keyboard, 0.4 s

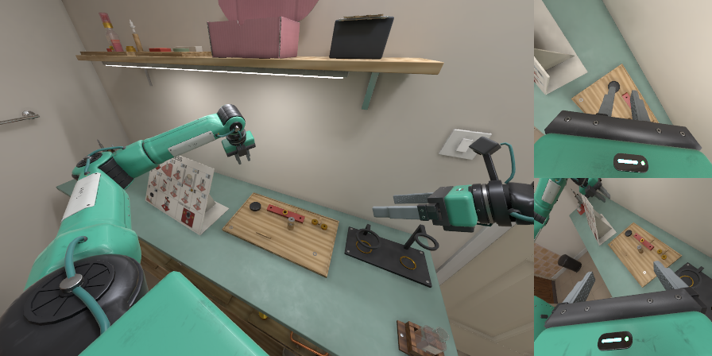R 269 274 279, -60 58 56, 78 25 57, 110. L -96 365 639, 7 91 41, 92 -22 32, 29. Base. Camera 658, 0 58 81, 100 0 0

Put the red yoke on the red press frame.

L> d69 f48 s28 k4 q13 l8 z10
